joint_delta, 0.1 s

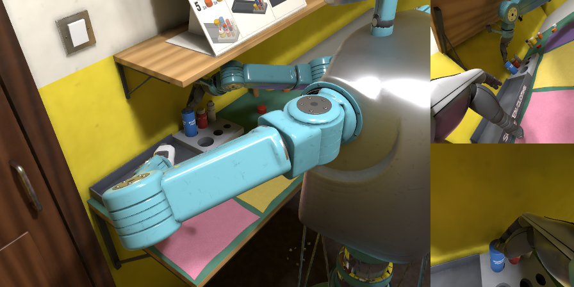R joints 55 7 -57 81 2 -75 107, 630 -1 134, 38 46 -80, 78 -62 1, 0, tips 17 42 123, 17 49 125, 6 44 63. L joints 97 74 -124 117 16 -3 59, 458 244 118, 27 -26 -93, -68 63 -37, 96, tips 15 12 123, 21 -106 124, 4 -106 125. Torso joints 337. Base. Camera -217 738 813, 57 -57 -60, -75 -66 -9

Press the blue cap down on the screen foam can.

R498495496481499508500500t503531484i507469481m500501499 L505497496497503502501500 B500500500
